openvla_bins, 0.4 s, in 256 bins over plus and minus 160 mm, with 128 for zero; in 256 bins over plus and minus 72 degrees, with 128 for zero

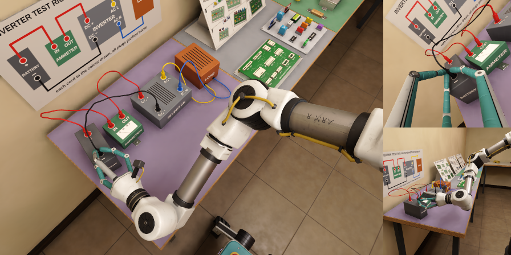R -285 78 739, -69 -50 52, 31 44 84, 7, tips 0 -8 198, 14 6 199, -5 1 198. Base. Camera 819, 3 -47 -88

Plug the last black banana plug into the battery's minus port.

128 127 126 126 129 128 0 127 118 132 149 137 138 118 129 132 128 128 128
